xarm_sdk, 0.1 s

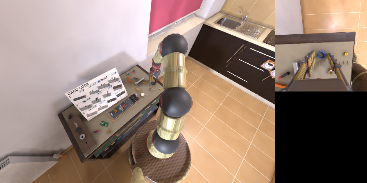R 542 -313 48, 0 0 -100, -98 -22 0, 47. Base. Camera 38 153 901, 47 -26 -84, -49 -87 0
arm.set_servo_cartesian([541.6, -312.9, 47.8, 179.9, 0.2, -77.3])
arm.set_gripper_position(303)
base.move(0.0, 0.0, 0.0)

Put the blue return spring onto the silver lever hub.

arm.set_servo_cartesian([541.6, -313.2, 37.4, 180.0, 0.1, -77.3])
base.move(-0.1, 0.1, 0.0)
